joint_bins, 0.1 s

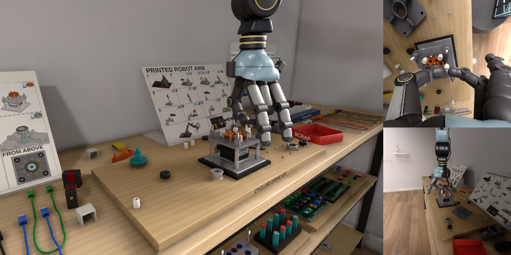R joints -36 59 1 120 -36 2 -98, 458 304 134, 0 0 -100, -99 16 0, 4, tips 0 -15 159, 30 95 176, 0 12 160, -30 96 176. Torso joints 858. Camera 73 726 293, 80 -53 -29, -55 -83 -1

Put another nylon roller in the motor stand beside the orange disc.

128 129 128 127 128 128 128 0 128 128 128 128 128 128 128 128 128 128 128 128 128
